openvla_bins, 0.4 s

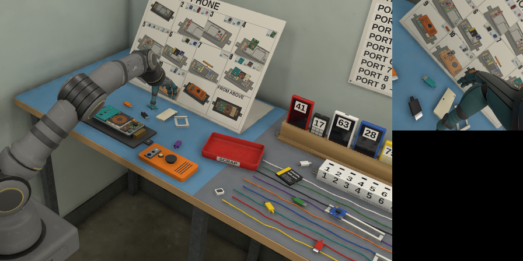R -111 -97 1448, -6 82 57, 59 -43 68, 81, tips 12 -10 103, 18 88 104, 3 88 105. Base. Camera 804, 7 -82 -56

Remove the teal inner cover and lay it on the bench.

61 128 104 128 128 128 255 128 128 128 128 128 128 128 128 128 128 128 128
